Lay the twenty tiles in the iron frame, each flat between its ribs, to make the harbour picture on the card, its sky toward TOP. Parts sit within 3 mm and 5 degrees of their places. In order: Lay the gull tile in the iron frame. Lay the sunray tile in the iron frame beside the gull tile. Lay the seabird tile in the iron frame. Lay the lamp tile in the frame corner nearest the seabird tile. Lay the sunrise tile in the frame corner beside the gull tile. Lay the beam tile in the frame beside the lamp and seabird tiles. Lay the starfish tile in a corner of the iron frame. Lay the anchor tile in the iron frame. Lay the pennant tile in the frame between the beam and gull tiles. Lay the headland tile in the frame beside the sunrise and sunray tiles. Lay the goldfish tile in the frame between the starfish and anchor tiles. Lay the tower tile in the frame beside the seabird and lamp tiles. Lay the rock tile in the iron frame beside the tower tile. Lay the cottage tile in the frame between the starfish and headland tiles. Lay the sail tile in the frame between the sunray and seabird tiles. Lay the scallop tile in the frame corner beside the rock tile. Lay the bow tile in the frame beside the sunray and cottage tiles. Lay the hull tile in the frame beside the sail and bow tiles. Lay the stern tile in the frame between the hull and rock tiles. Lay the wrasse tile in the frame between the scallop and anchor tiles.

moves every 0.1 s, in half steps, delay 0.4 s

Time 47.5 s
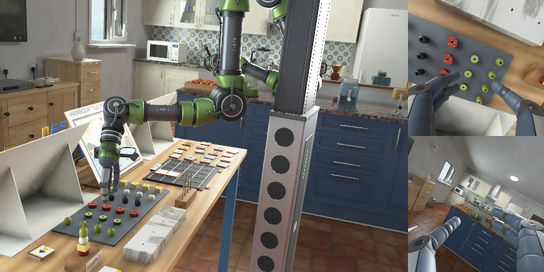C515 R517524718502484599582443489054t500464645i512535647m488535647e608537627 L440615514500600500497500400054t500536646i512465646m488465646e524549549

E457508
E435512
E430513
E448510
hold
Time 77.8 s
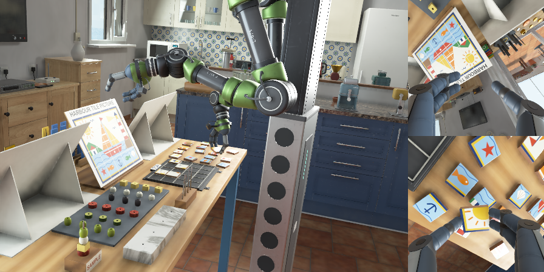C515 R531629690490598515451482585045t500468645i512529646m488529647e578547630 L433553577434566536428458445054t500536645i512465647m488466646e555538524

R431498422504382486500
R431498419504382483500
R428500419505382482500
R427500418507382483500
R429500416507382486500
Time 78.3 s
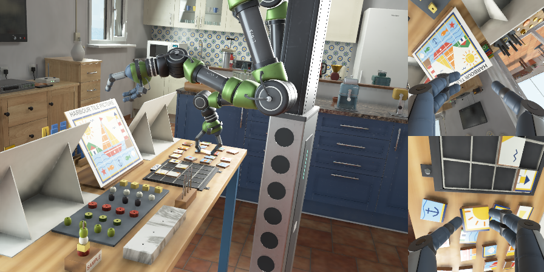C515 R517627673484598507402483513045t500468645i512529646m488529647e584547639 L433553577434566536428458445054t500536645i512465647m488466646e555538524

R430502415508382491500
R431502416506382495500
R433504418504380499500
R433504421503380500500
R433504421504380502500
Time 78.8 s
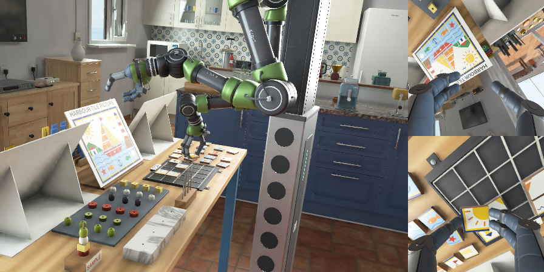C515 R500628654495600501434497425045t500468645i512529646m488530647e574549646 L432553577434566536428458445054t500536645i512465647m488466646e555538524

R433506421504380502500
R433508421506380500500
R433510421504382502500
R438512427504390502500
R446514436504402502500
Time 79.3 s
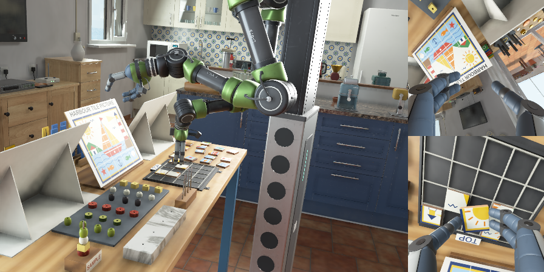C515 R486628638497600502508502400045t500468645i512529646m488530647e568549646 L432553577434566536428458445054t500536645i512465647m488466646e555538524

R456514451503424503500
R470514466501448501500
R484510482499472501500
hold
hold
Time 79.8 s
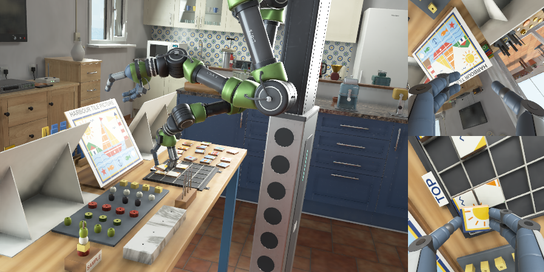C515 R471631620496600503585505448045t500468645i512529646m488530647e563549644 L432553577434566536428458445054t500536645i512465647m488466646e555538524

hold
R501500501499500501500
hold
hold
hold
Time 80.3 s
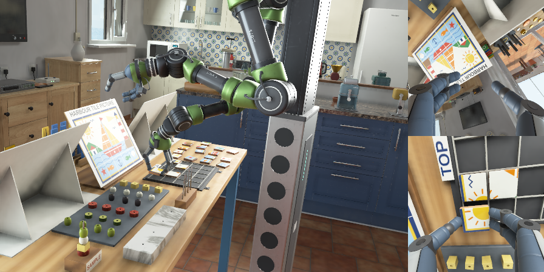C515 R467633616494600503595506470045t500468645i512529646m488530647e560549643 L432553577434566536428459445054t500536645i512465647m488466646e555538524

hold
hold
R503498500
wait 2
R504512502499498499500
R504524502496498498500
R503530503
R501524501t500503500i500498500
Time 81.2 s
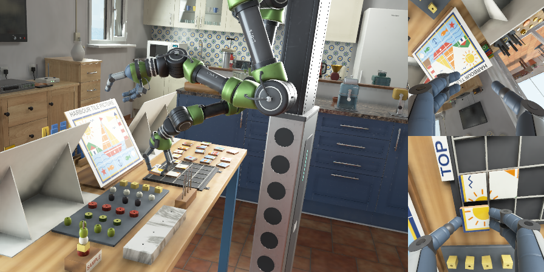C515 R467633616494600502595506470045t500468645i512529646m488530647e561549643 L432553577434566536428458445054t500536645i512465647m488466646e555538524

Rt500501500i500499500m500499500
Rt500499500i500501500m500501500
Rt500498500i500502500m500502500
Rt500497500i500504500m500504500
Ri500504500m500505500
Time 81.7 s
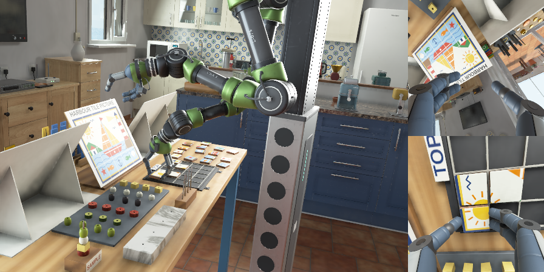C515 R467638616495600500595505471045t500467645i512530646m488530647e559549643 L432553577434566536428458445054t500536645i512465647m488466646e555538524

hold
Ri500502500m500502500
hold
hold
R503484500
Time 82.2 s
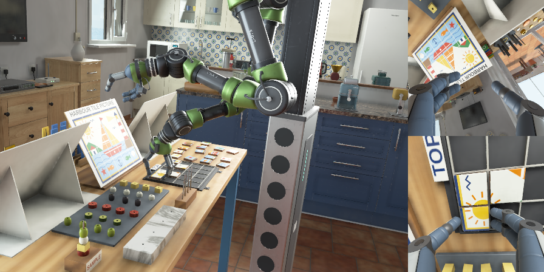C515 R467638616495600500595505471052t500464645i512533646m488534647e559549643 L432553577434566536428458445054t500536645i512465647m488466646e555538524

R503468503500502500500
R505458517500510500500
R509456537499524499500
R514462570496546498500
R522470603496568498500
R529480635497588497500
R532488654497602497500
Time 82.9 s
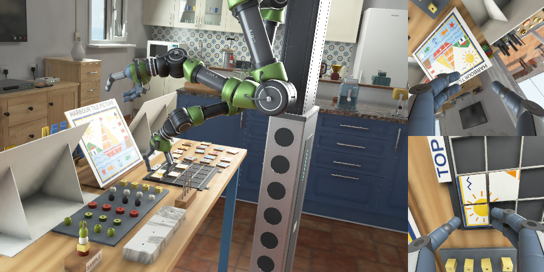C515 R467634617495600500595505469054t500464645i512534646m488535647e561549644 L432553577434566536428459445054t500536645i512465647m488466646e555538524

R534496665496610496500
R535502669499612496500
R535510669499612496500
R535516667500610494500
R532520654500602494500
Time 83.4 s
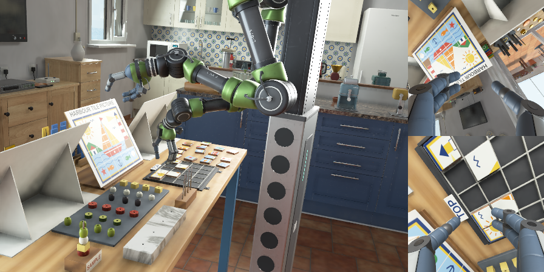C515 R472628639496600499568502427054t500464645i512534646m488535647e567549646 L432553577434566536428458445054t500536645i512465647m488466646e555538524

R527522633500588494500
R522524601502566496500
R516524569503546497500
R509518537503526497500
hold
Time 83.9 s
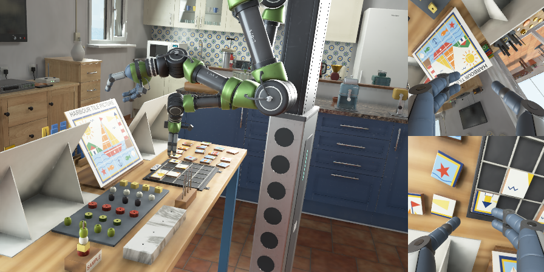C515 R479630674498600498493498400054t500464645i512534646m488535647e560549646 L432553577434566536428458445054t500536645i512465647m488466646e555538524

hold
hold
hold
hold
hold
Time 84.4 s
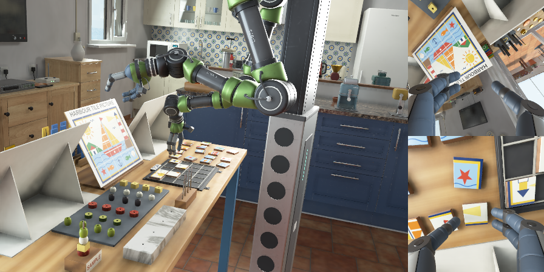C515 R482635689500600498461499408054t500464645i512534646m488535647e552548650 L432553578434566536428458445054t500536645i512465647m488466646e555538524

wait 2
R500512497
R500524497
R500530497
R501526499
R501516499
hold
